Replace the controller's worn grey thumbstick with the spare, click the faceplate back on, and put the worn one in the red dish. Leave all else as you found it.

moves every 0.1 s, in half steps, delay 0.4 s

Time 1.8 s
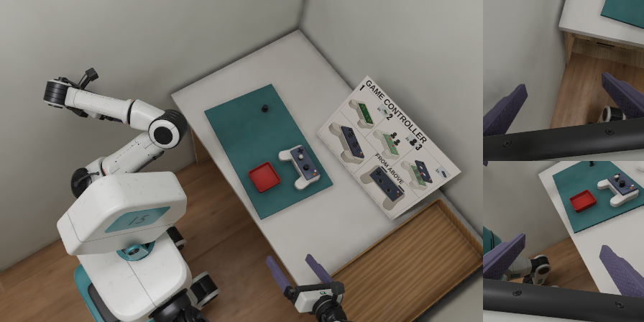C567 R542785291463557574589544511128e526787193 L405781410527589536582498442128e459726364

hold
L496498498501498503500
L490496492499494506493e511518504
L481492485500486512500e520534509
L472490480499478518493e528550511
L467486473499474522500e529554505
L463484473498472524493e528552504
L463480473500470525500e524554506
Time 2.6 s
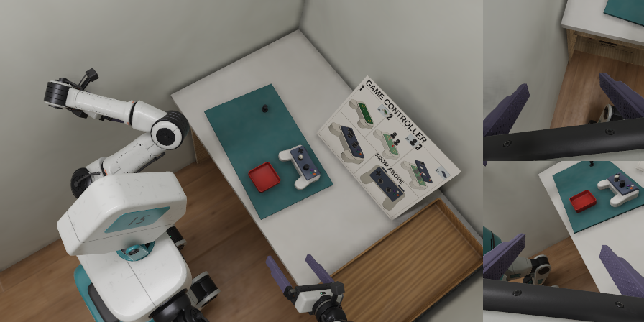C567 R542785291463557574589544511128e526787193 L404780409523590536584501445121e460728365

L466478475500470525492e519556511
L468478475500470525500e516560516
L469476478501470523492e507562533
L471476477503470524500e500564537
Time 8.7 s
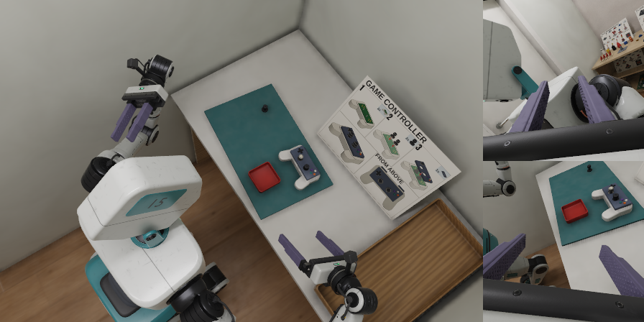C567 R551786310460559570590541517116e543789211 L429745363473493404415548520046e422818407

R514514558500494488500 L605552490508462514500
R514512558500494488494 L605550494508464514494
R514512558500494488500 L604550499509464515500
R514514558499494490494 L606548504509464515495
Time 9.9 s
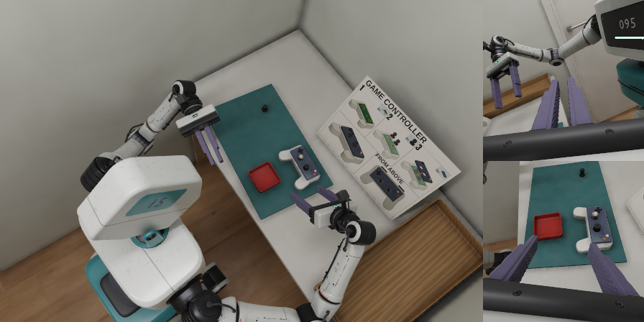C567 R560794346464569563593520531081e556792248 L492776361544512411411521459009e417825402

R513510551499494490500 L585536541511470523500
R512510550499496490500 L582536542511470523500e537470513
R511510547501496491500 L580534542513470525500e541468509
R511510547501496491500 L574532544513472525500
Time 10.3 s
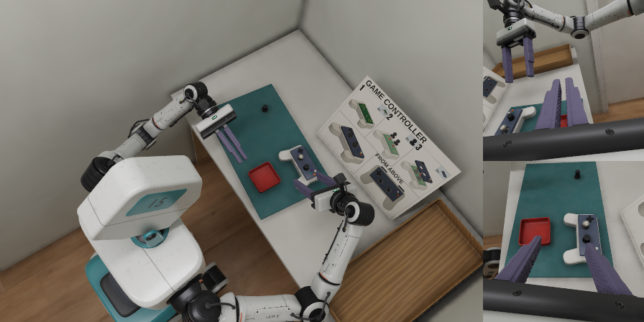C567 R562797360466572561592513536071e557790262 L515787369561529426421511439000e422820406

R512510545499496490500 L571530544513472525500
R510510544499496490500 L570532546513472525500
R510512541501496491500 L566532546513474525500
R508518540501496494500 L558534539512478522500
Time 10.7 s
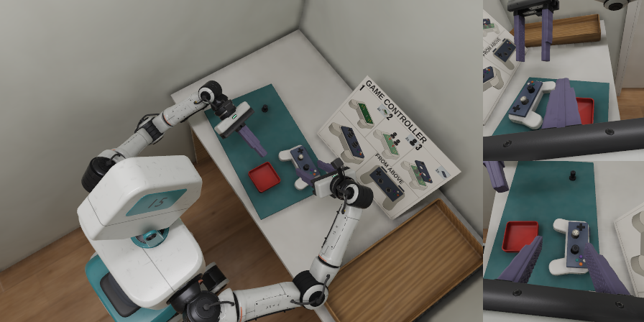C567 R565799369468574560591508540071e556787270 L530794376567545441432504427000e428814408

R504528535500496496500 L549538528509482515500
R499534528500498496500 L537540516507488511500
R497530520 L525534506
R496524510 L514524500
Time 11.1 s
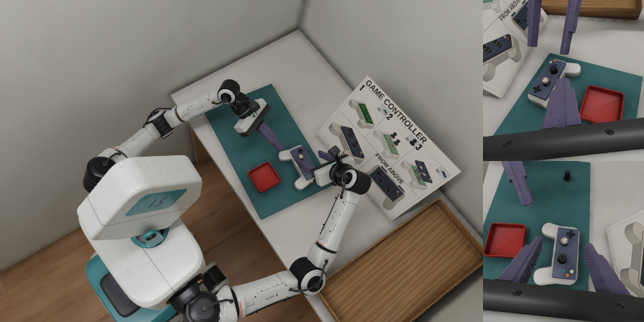C567 R567802378471576558590502543071e554784279 L544801386566562458446500416000e438805409

R497512505 L506512499500498500500
R499504502
hold
L500500500
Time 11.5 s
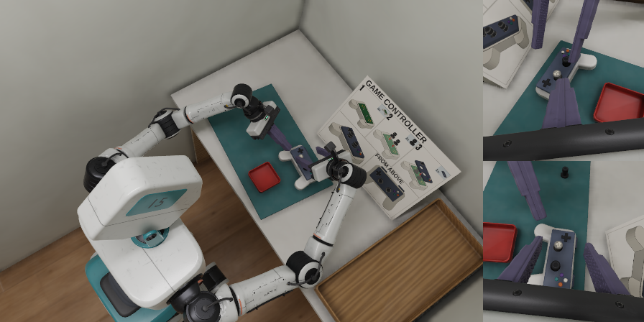C567 R566809384471576558590500544071e552785283 L551810389564568465452500412000e444802407

R500502500 L500504500
R500510500 L501516498
R500522500 L501530498
R501534498 L503544499e492526490
R501540498 L503548499e491530488
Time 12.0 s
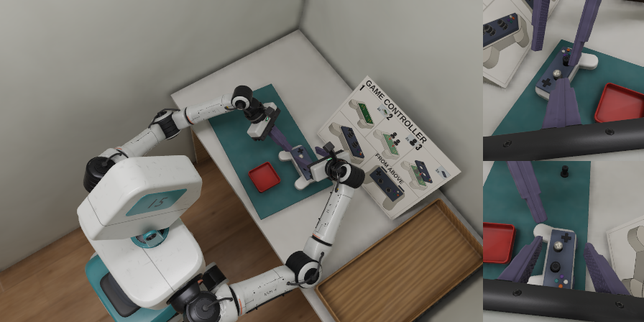C567 R566810384472576558590500544071e552785283 L552810389564568465452500412000e444802407

R500540500 L501544498
R500534500 L500532500
R500524500 L500522500
R500516500 L500516500
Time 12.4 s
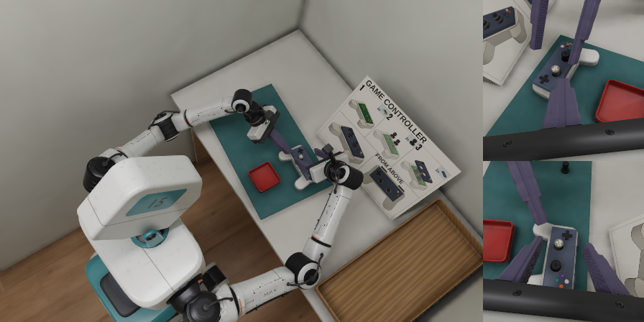C567 R566814384472576558590500544071e552788283 L552816388564568465452500412000e443806406

R500508500
L499510502
hold
R500502500498500499460
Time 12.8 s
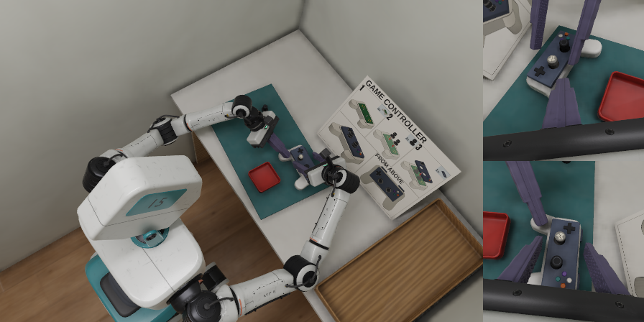C567 R566822384472576558590500544071e551792281 L552823388564568465452500412000e441810404

R500500500498500499460
R500500500500500500460
hold
hold
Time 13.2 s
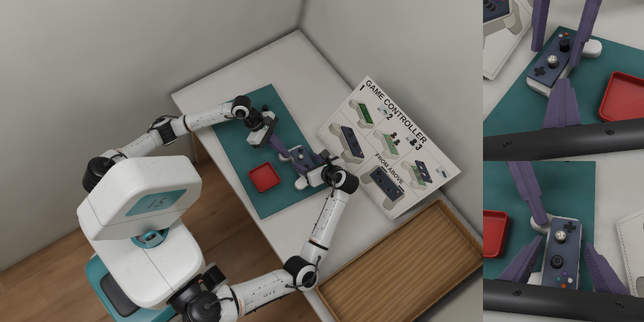C567 R566822384472577558590500544071e551792281 L552823388565568465452500412000e441810404

R502500501500500500460
R502500501500500500490
R502500501500500500490
R502498501500500500490
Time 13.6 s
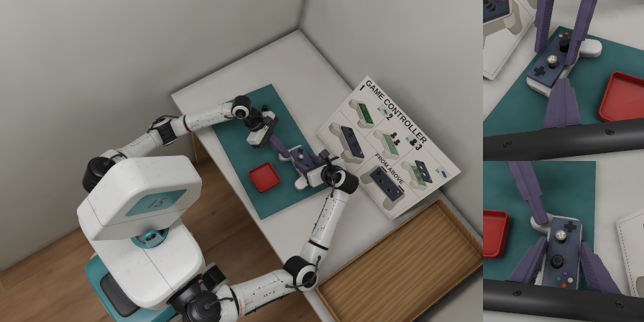C567 R566822384472577558590500544053e551792281 L552823388565568465452500412000e441810404

R502496501
R502492501
R500488500
R500488500 L497504501
R500488500 L496492502
R500478500 L488474504502500501500
R500468500 L477452507
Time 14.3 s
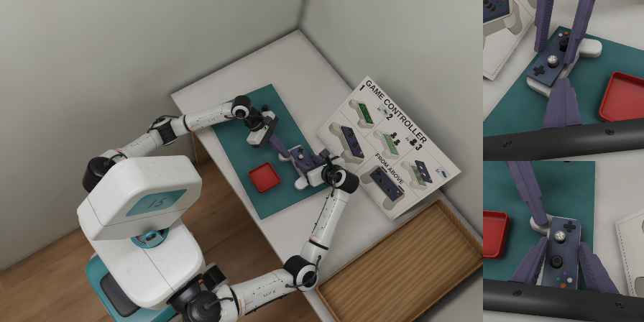C567 R566821384472577558590499544053e552791282 L552823388565568465452500412000e441810404

R500468500 L470450510
R500476500 L473460509
R500484500 L483474504
hold
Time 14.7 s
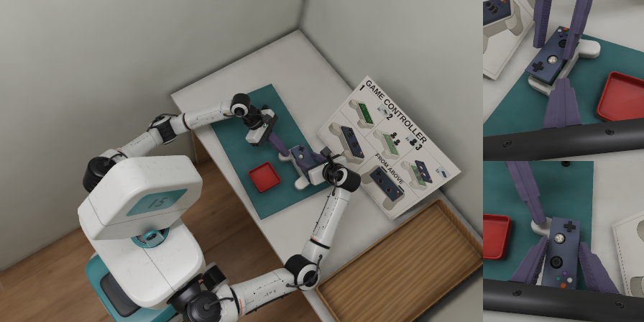C567 R566817384472577558590500544053e552790282 L550820389564568465452501412000e441809405

hold
hold
L500500500
R501500498 L502500501500500500510
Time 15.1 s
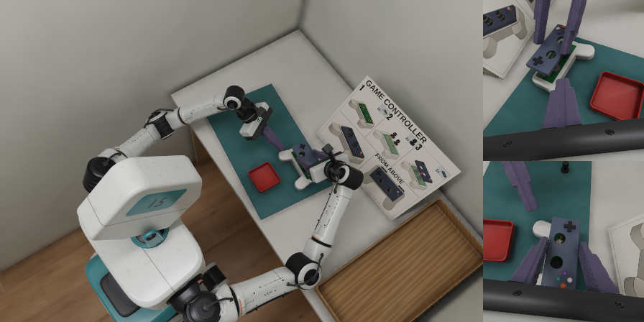C567 R566812384472577558590500544053e552787283 L545812390564568466452501412000e438806409

R506500490 L510498499500496500507
R516500477 L520494494501492503516
R533500455 L537490490501486506500
R545500439 L553488486501480506518
R549500432499500502500e510504461 L562490484501478506500
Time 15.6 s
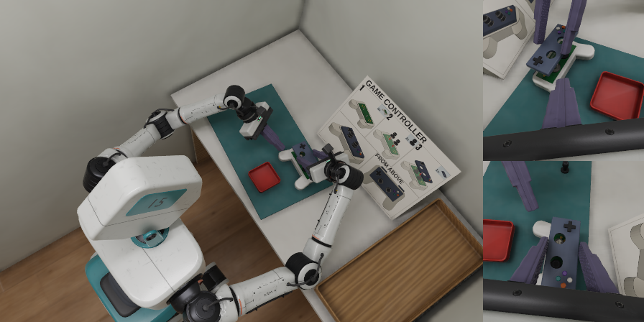C567 R567812383472577558590500544053e553787282 L546812390565568466453500412000e439805408

R548502433 L562496484503480507528
R536502449 L550506488502484504500
R523500467 L536514492502488501500
R508500486 L518516497
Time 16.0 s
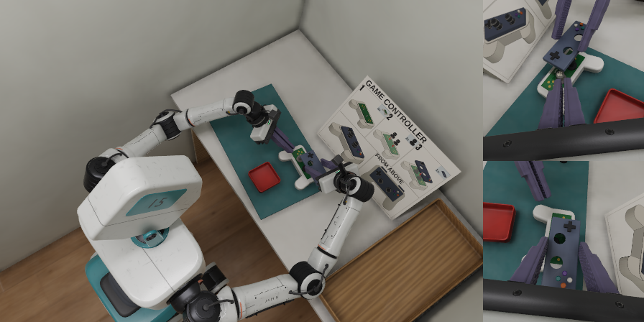C567 R576812371472577558590500544053e555787274 L557810387565571475465499406025e448800405

L508512498
R500498500 L503508499
hold
L500500500
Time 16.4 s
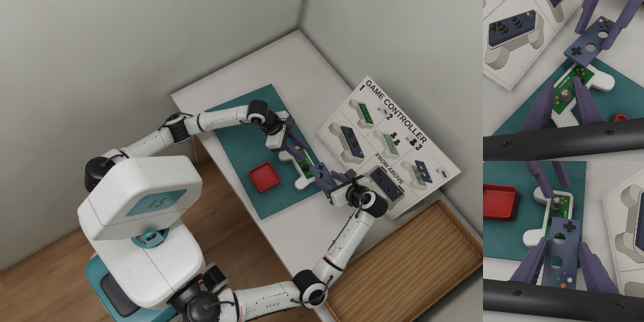C567 R581813364472577558590500544053e556787270 L565812385565573481473499404032e454798401

hold
L500500500
L500508500
L498518499502500501500
L497524501
L497526501
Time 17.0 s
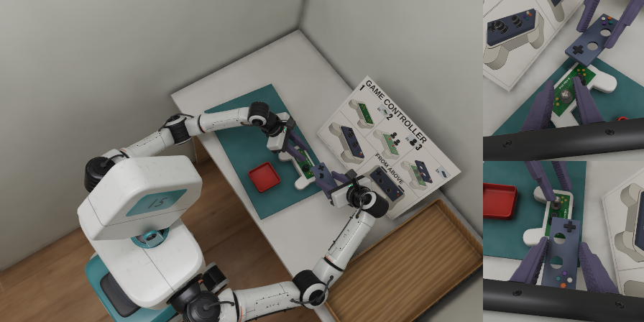C567 R581812363472577557590500544053e556787270 L566813385566573482473500404032e455799401

L499524502
L500516500e497514493
L500508500
hold
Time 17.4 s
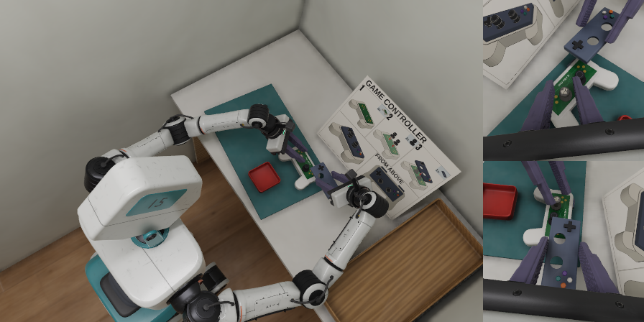C567 R581812363472577557590500544053e556787270 L565818385565574482473500404032e453801401

hold
L500500500500500500468
hold
hold
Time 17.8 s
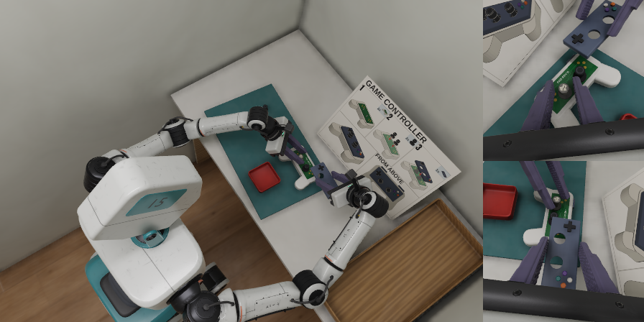C567 R581812363472577557590500544053e556787270 L565820385566573482473500404032e453803400

hold
L500500500
L500496500
L500492500
L500484500
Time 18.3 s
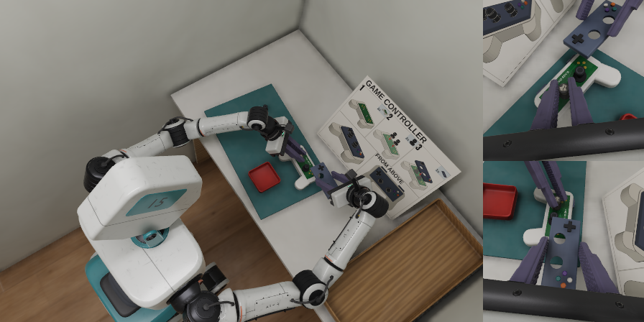C567 R581812363472577557590500544053e556787270 L565820385566573482473500404016e453803400

L498474499
L493464496
L486462492
L464468482500498500500
L441478470
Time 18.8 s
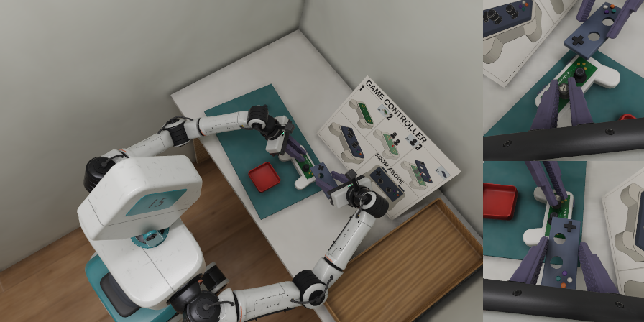C567 R581812363472577557590500544053e556787270 L565817386566573482473500404016e454801400

R500500500 L419492459500496500500
L408502455499496502500e452540513
L408512455499496502500
L418520458
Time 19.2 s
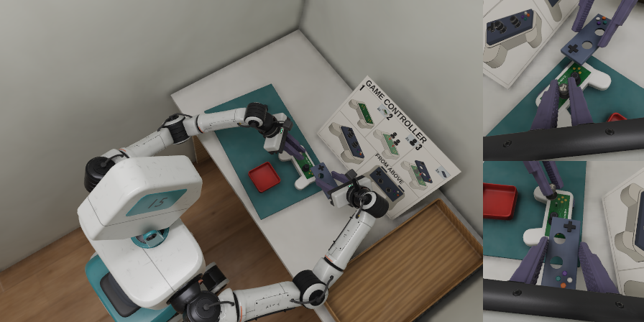C567 R581812363472577558590500544053e556787270 L561810383566573483474500403016e453800402

L437534465
L455542477498500503500
L475536487
L488524493
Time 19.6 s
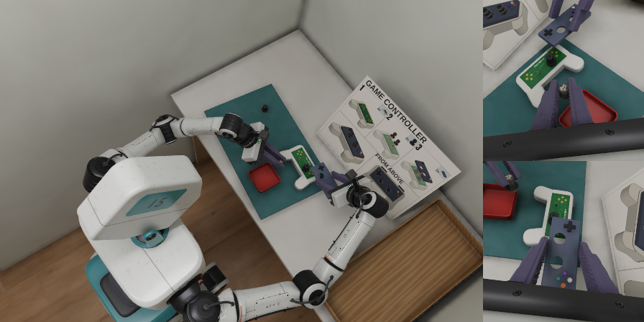C567 R581812363472577558590500544053e556787270 L540810373567573486478501402016e440809406

L495512497
hold
hold
L500500500
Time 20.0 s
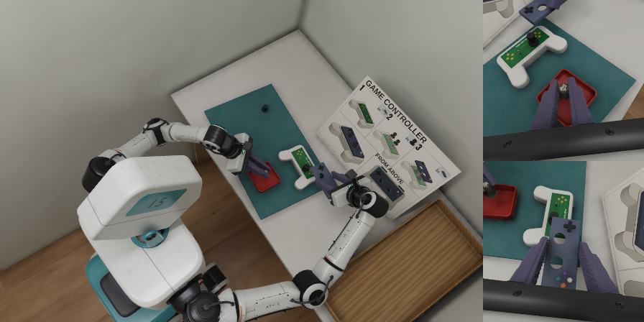C567 R581812363472577557590500544053e556787270 L532818369566573485478500402016e434814405

L500502500
L502510501
L505518503501498498500
L505524503
L503526502
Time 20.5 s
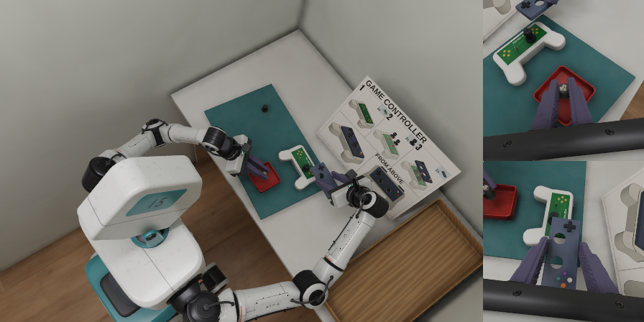C567 R581812363472577557590500544053e556787270 L532819368566574485478500402016e433814405

L503522502
L502514501500500500516
hold
hold
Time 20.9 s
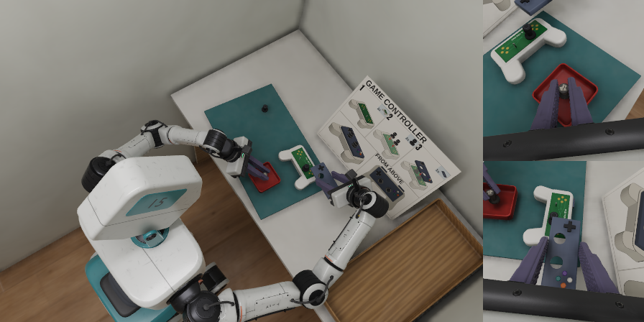C567 R581812363472577557590500544053e556787270 L533824369567573486479500402016e431817405

hold
hold
hold
hold
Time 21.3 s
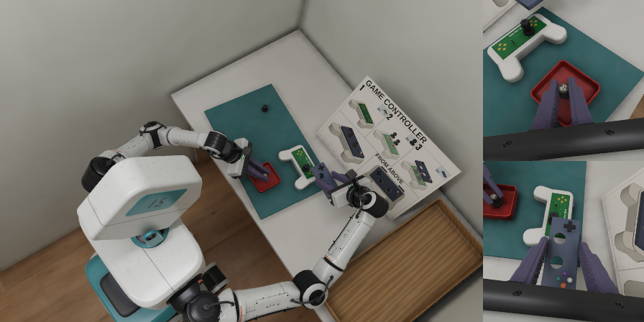C567 R581812363472577557590500544053e556787270 L533825369567573486479500402016e430817404

L501492498
L500480500
L500468507500498500500
L501460522500494500500
L503462544500486500500
